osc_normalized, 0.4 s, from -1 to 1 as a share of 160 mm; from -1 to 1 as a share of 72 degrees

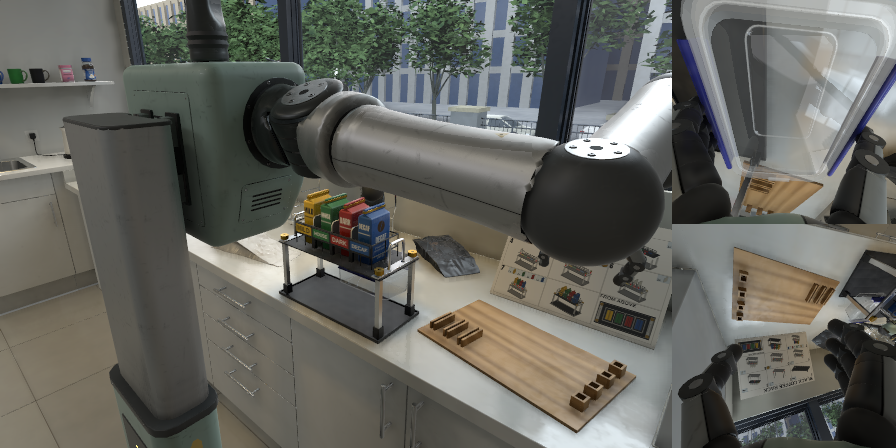R 436 -504 341, 38 33 -87, -25 94 24, 98, tips 0 -59 145, 23 57 147, 0 57 147, -23 57 147. L 609 107 88, -13 -14 -98, 99 4 -13, 126, tips 0 89 136, 23 -86 139, 0 -86 139, -23 -85 140. Base. Camera -327 -671 661, 66 67 -34, 70 -71 -2

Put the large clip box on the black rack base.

[0.000, 0.000, 0.000, 0.000, 0.000, 0.000, -0.56, 0.000, 0.000, 0.000, 0.000, 0.000, 0.000, 0.000, 0.000, 0.000, 0.000, 0.000, 0.000, 0.000, -0.002, 0.001, 0.000, 0.000, 0.000, -1.00, 0.000, 0.038, -0.023, 0.000, -0.023, -0.017, 0.000, -0.022, -0.017, 0.000, -0.022, -0.016, 0.000, 0.000, 0.000]
